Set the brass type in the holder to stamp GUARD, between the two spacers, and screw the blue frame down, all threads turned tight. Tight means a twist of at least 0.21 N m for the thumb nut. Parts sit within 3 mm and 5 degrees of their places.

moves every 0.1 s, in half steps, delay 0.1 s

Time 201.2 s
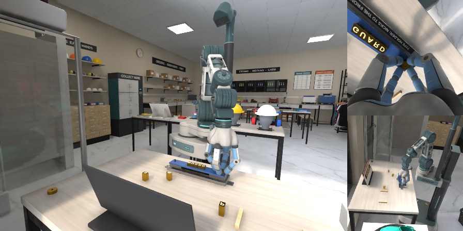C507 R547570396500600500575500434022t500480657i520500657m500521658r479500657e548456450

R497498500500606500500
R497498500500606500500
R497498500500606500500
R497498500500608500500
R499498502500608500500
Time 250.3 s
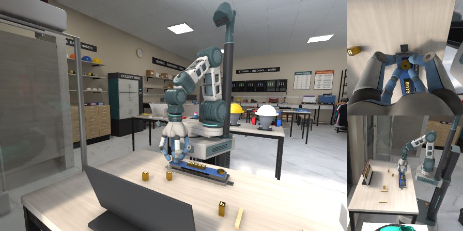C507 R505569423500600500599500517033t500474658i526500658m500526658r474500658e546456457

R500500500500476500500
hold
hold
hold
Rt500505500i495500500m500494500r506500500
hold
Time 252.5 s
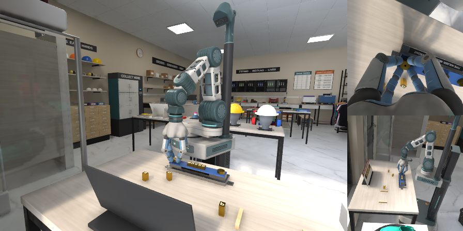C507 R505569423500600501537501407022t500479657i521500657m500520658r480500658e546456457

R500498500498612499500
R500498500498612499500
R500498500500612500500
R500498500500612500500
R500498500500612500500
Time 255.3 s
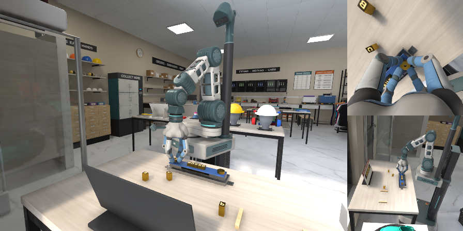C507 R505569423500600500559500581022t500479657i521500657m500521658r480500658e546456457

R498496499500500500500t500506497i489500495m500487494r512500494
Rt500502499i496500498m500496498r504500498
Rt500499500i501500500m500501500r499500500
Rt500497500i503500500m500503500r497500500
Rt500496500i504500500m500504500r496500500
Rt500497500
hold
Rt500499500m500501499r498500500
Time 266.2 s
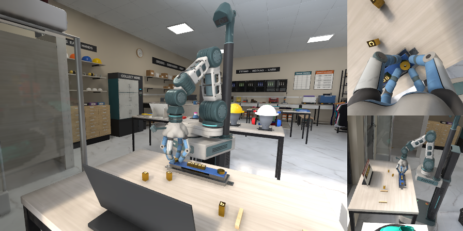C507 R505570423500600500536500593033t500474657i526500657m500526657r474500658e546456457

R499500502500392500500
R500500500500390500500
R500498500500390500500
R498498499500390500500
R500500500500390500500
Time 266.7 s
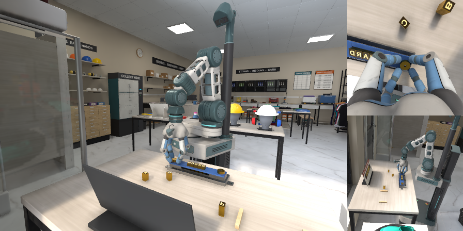C507 R505569423500600500443500582033t500474657i526500657m500526657r474500658e546456457

R500502500500392500500
R499500502500392500500
R499500502500390500500e503504500
R500500500500390500500
R502500501502390501500
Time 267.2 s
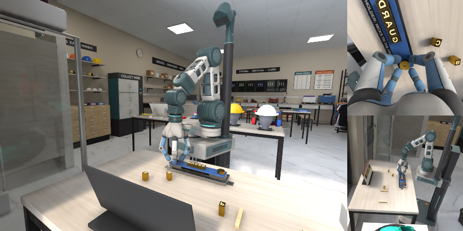C507 R504570422500600500400500497033t500474657i526500657m500526657r474500658e546456457

R498500499502390501500
R498500499501390498500
R502498501500392500500
R500500500500392500500
R500500500502390501500
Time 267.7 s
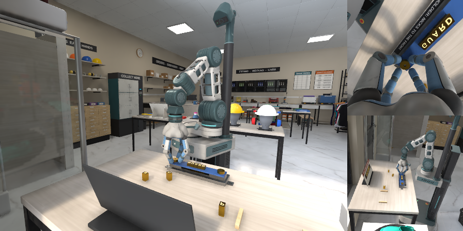C507 R505569423500600500456500410033t500474657i526500657m500526657r474500658e546456457

R500500500502390501500
R500500500500390500500
R499500502500390500500e503504500
R497500500500390500500
R502500501500392500500
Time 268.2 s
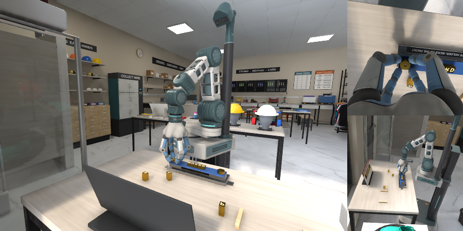C507 R504570422500600500543500410033t500474657i526500657m500526657r474500658e546456457

R500500500500392500500
R500500500502390501500
R502498501502390501500
R500500500500390500500
R498500499500398500500
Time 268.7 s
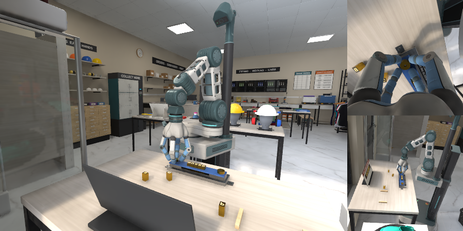C507 R505569423500600501599500486033t500474657i526500657m500526657r474500658e546456457

R500500500500434500500
hold
hold
hold
Rt500504500i495500500m500495500r505500500
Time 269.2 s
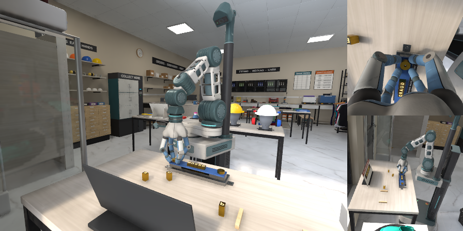C507 R505570423500600500594500535033t500474657i526500657m500526657r474500658e545456457

hold
Rt500505500i495500500m500495500r505500500
Rt500505500i498500500m500495500r505500500
Rt500501500m500498499r502500499
Rt500503498i492500496m500493496r508500496
Rt500507496i486500493m500487493r513500493
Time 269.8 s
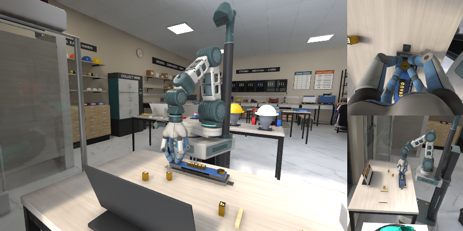C507 R505569423500600500594500534025t500478658i523500658m500522658r478500658e546456457

Rt500509495i483500492m500484492r516500492
R499498502500524500500i484500493m500485493
R500498500500568500500i485500493
R500498500500600500500
R500498500500610500500
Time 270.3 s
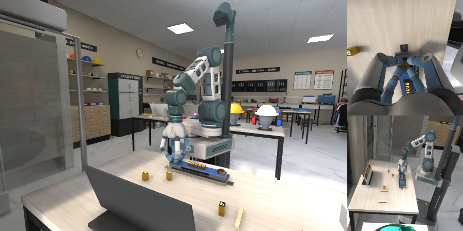C507 R505570423500600501600500494022t500479656i521500657m500521657r480500657e545456457

R500498500500612500500
R500498500500612500500
R500498500500612500500
R500498500500612500500
R500498500500614500500
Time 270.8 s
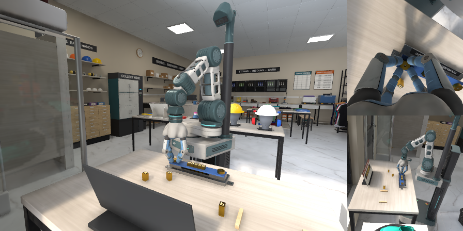C507 R505570423500600501556500417022t500479656i521500657m500521657r480500657e545456457

R500498500500614500500
R500498500500612500500
R500498500500612500500e504506501
R500498500499612502500
R500498500499612502500
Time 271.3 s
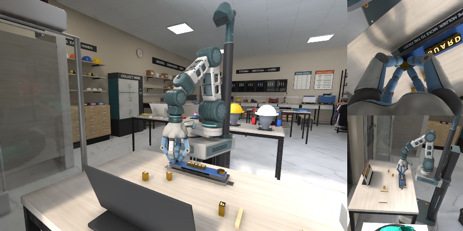C507 R505570423500600501459501409022t500479656i521500657m500521657r480500657e546456457

R498498499498612499500
R498498499498612499500
R500498500500612500500
R498498499500614500500
R498498499500614500500
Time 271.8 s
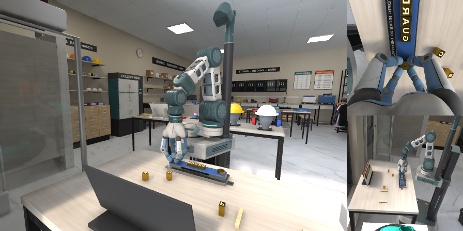C507 R505570423500600501400500497022t500479656i521500657m500521657r479500657e546456457

R498498499499612502500
R498498499499612502500
R498498499500612500500
R498498499500612500500
R498498499500612500500
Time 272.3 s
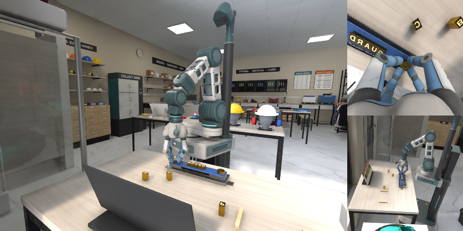C507 R505570423500600501436500577022t500479656i521500657m500521657r479500657e545456457

R500498500499612502500
R500498500499614502500
R498498499499614502500
R498498499498612499500
R498498499498588499500
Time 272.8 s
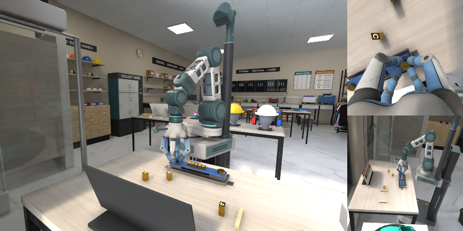C507 R505570423500600501533500595022t500479656i521500657m500521657r480500657e546456457

R498498499500546500500
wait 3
Rt500504499i492500497m500493497r508500497
Rt500499500i501500500m500499500r501500500
Rt500498500i502500500m500502500r498500500
R499498502t500497500i503500500m500503500r497500500
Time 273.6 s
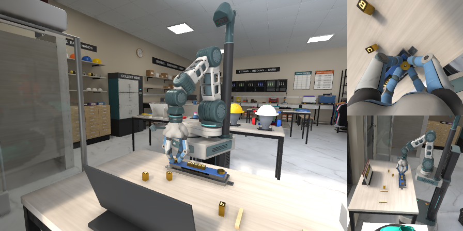C507 R505570422500600500559500580026t500478657i523500658m500523658r478500658e545456457

Rm500502499
Rt500499500
hold
Rt500499500i502500500m500501500r498500500
R500500500500492500500
R500500500500476500500t500498501
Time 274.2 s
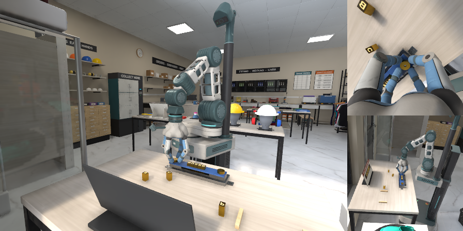C507 R504569423500600500559500581030t500476657i525500658m500525657r475500658e546456457

R500500500500450500500m500501501
R500500500500420500500
R500500500500398500500e504504501
R500500500500392500500
R502500501500390500500
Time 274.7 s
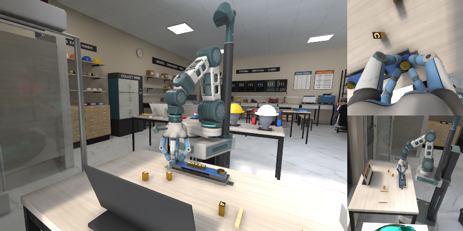C507 R504570422500600500509500600033t500474658i526500658m500526658r474500658e546456457

R500500500500390500500
R500500500500390500500
R500500500500390500500
R499500502500390500500
R497500500500390500500
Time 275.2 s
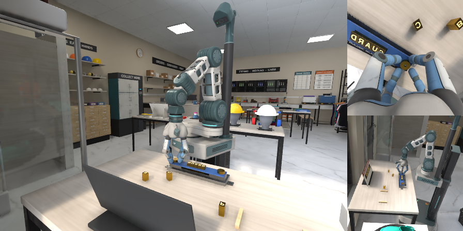C507 R505569423500600500421500562033t500474658i526500658m500526658r474500658e546456457

R500500500500390500500
R500500500502392501500
R500500500502392501500
R500500500500390500500
R500500500500390500500e506504502
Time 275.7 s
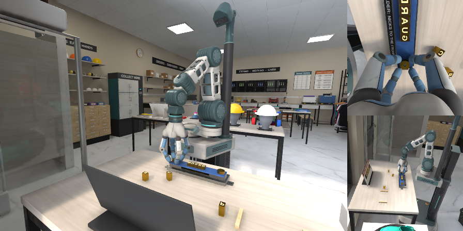C507 R505570423500600500405500468033t500474658i526500658m500526658r474500658e546456457

R500500500500390500500
R502498501500390500500
R497500500502390501500
R497500500502392501500
R502500501500392500500
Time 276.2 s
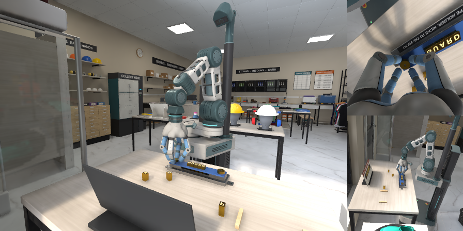C507 R504570423500600500475500403033t500474658i526500658m500526658r474500658e546456457

R500500500501390498500
R500500500502390501500
R500500500502390501500
R502500501500390500500
R500500500500390500500
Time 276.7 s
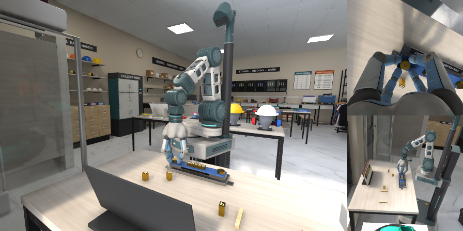C507 R505570423500600501575500433033t500474658i526500658m500526658r474500658e546456457

R498500499500390500500
R500500500500390500500
R500500500500392500500e506504502
R500498500500416500500
R503498502500456500500
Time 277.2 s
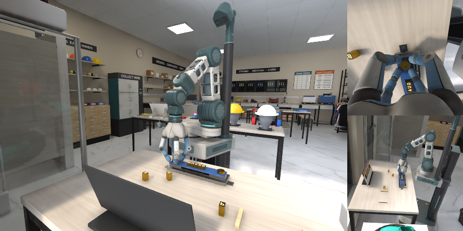C507 R504570422500600500599500516033t500474658i526500658m500526658r474500658e546456457

hold
hold
R500500500
Rt500505500i495500500m500494500r506500500
hold
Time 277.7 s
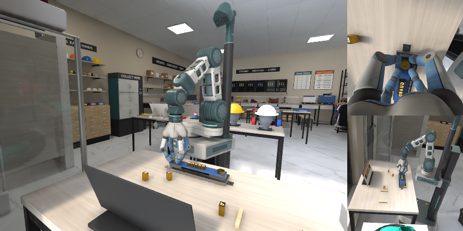C507 R505569423500600500594500535033t500474658i526500658m500526658r474500658e546456457

Rt500505500i495500500m500494500r506500500
Rt500505500m500499500r501500500
Rt500503498i495500497m500494497r506500497
Rt500506496i489500495m500488494r512500494
Rt500509495i484500492m500482491r517500492
Rr516500492
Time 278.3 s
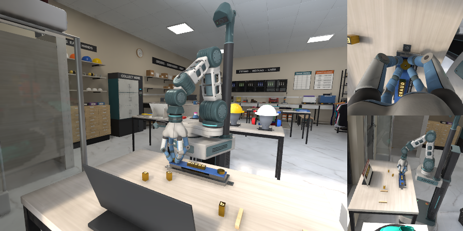C507 R505570422500600500594500535024t500479657i522500657m500522658r479500658e546456457

R499500502500508500500
R499500502500544500500
R500498500500586500500
R500498500500608500500
R500500500500612500500
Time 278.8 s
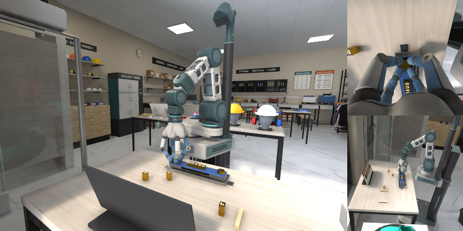C507 R505570423500600500600500495022t500480657i521500657m500521658r480500657e546456457

R500500500500614500500
R500498500500614500500
R500498500500612500500
R500500500500612500500
R500500500500612500500
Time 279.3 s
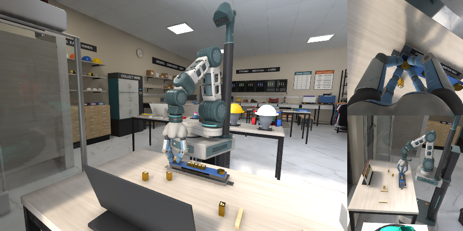C507 R505570423500600500556500417022t500480657i521500657m500521658r480500657e546456457

R500498500498612499500
R500498500498612499500
R500500500500614500500
R500500500500614500500
R498498499500612500500
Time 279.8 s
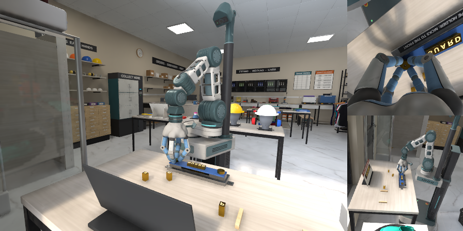C507 R505570423500600501450501413022t500480657i521500657m500521658r480500657e546456457

R498498499498612499500
R498498499500612500500
R498498499499614502500
R498498499499614502500
R498498499499612502500
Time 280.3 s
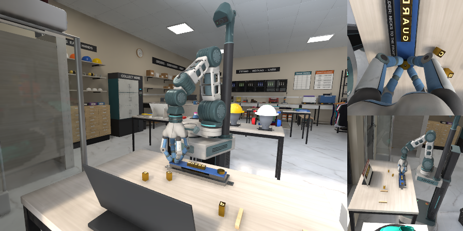C507 R505570423500600501401500487022t500480657i521500657m500521657r480500657e545456457

R498500499500612500500
R498498499498612499500
R498498499497612500500
R498498499499614502500
R498498499500614500500
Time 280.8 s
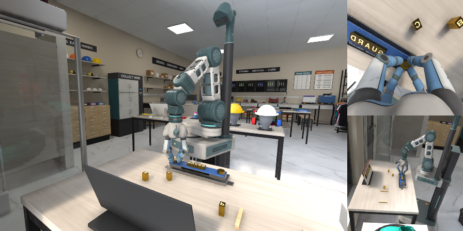C507 R505570423500600500436500577022t500480657i521500657m500521657r480500657e545456457

R497498500500612500500
R497498500500612500500
R499498502500614500500
R499498502500606500500
R499498502500568500500
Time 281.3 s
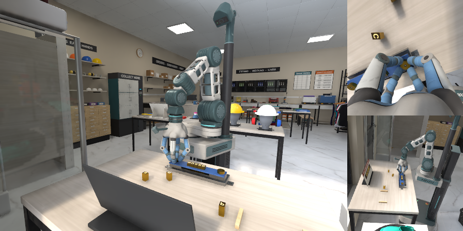C507 R505570423500600500533500594022t500480657i521500657m500521657r480500657e545456457

hold
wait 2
Rt500504498i493500497m500492497r508500497
Rt500501500i499500500m500501500r499500500
Rt500498500i502500500m500502500r498500500
Rt500496500i504500500m500504500r496500500
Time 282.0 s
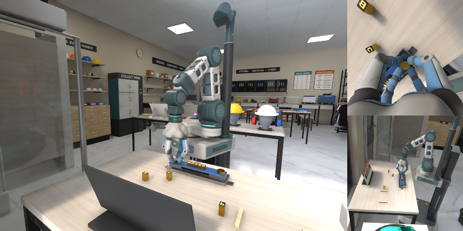C507 R505569423500600500559500581025t500478657i522500658m500523658r477500658e545456457

R500500500
hold
Rt500499500r498500500
Rt500499500i501500500
R500500500500492500500t500499500
R500500500500478500500i501500500
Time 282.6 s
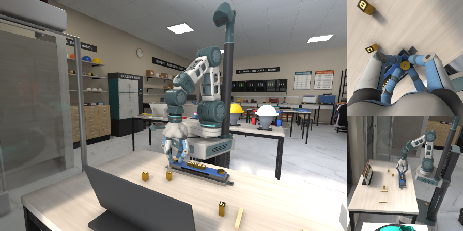C507 R505569423500600500559500581032t500475657i525500657m500526658r474500658e545456457

R500500500500452500500
R502500501500420500500e508504503
R500500500500400500500
R500498503500392500500
R497500500500392500500
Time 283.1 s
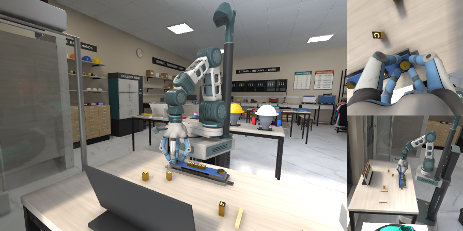C507 R505570423501600500510500600032t500474657i526500657m500526658r474500658e546456457

R498500499500392500500
R500500500500392500500
R500500500500390500500
R500500500500390500500
R500500500500392500500
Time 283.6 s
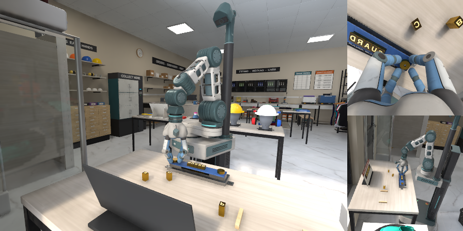C507 R505570423500600501423500563032t500474657i526500657m500526658r474500658e546456457

R500500500500392500500
R499500502500392500500
R500500500500392500500
R500500500500392500500
R500500500500392500500e507504500
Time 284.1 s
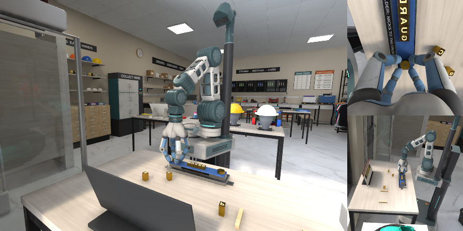C507 R505570423500600500408500461032t500474657i526500657m500526658r474500658e546456457

R500500500500392500500
R503498502502390501500
R497500500502390501500
R497500500502392501500
R500500500500392500500
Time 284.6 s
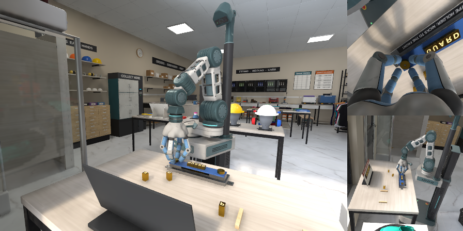C507 R505570423500600500472500404032t500474657i526500657m500526658r474500658e546456457

R500500500500392500500
R500500500500392500500
R500500500502392501500
R500500500502392501500
R500500500500392500500
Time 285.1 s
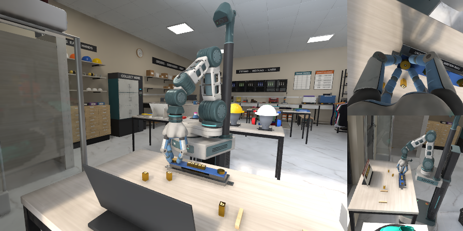C507 R505569423500600500564500423032t500474657i526500657m500526658r474500658e546456457

R500500500500392500500
R500500500500414500500
R500500500500456500500
hold
hold
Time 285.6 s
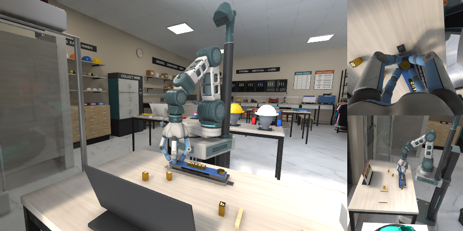C507 R505570423500600500600500491032t500474657i526500657m500526658r474500658e546456457

Rt500504500i495500500m500494499r506500499
hold
Rt500504501i495500500m500494500r506500500
Rt500504500i495500500m500499500r505500500
Rt500501499i498500499m500498499r502500499
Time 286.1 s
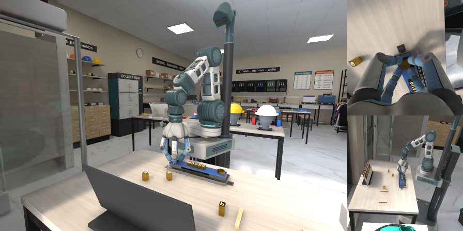C507 R505569423500600500600500490025t500478658i522500658m500522658r478500658e546456457

Rt500508496i486500493m500485493r513500493
Rt500515491i475500485m500474485r525500485
Rt500520489i468500480m500467480r532500480
R499500502500506500500i470500481m500469480r530500481
R499504502500544500500t500511494i478500487m500478486r521500487
